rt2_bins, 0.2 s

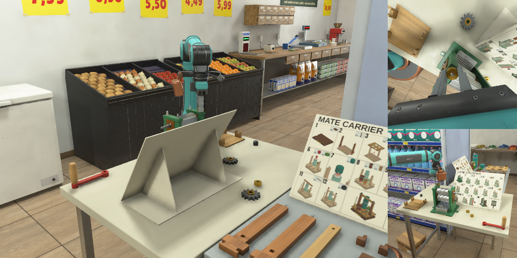R 649 -227 1034, 0 0 -100, 93 -36 0, 25. Base. Camera 1889 -863 1401, -85 42 -31, 44 90 0

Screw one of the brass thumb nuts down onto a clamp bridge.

0 128 129 128 128 128 46 255 128 128 128
